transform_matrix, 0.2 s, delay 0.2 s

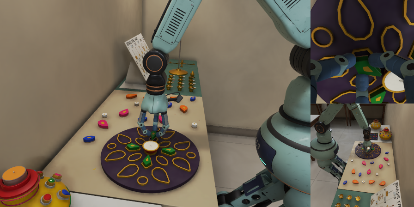R 417 -10 807, 0 1 -100, 4 100 1, 20, tips 0 -18 146, 16 9 146, -16 9 146. Base. Camera 350 611 1209, 10 -90 -43, -99 -12 3
matrix: -0.999 0.036 0.002 0.417 0.037 0.999 0.008 -0.010 -0.001 0.008 -1.000 0.807; gripper: 0.020; thumb: 0.000 -0.018 0.146; index: 0.016 0.009 0.146; middle: -0.016 0.009 0.146
base: 0.000 0.000 0.000

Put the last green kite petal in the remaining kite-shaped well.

matrix: -1.000 0.025 0.002 0.418 0.025 1.000 0.004 -0.011 -0.002 0.004 -1.000 0.800; gripper: 0.006; thumb: 0.000 -0.009 0.141; index: 0.004 0.002 0.139; middle: -0.004 0.002 0.140
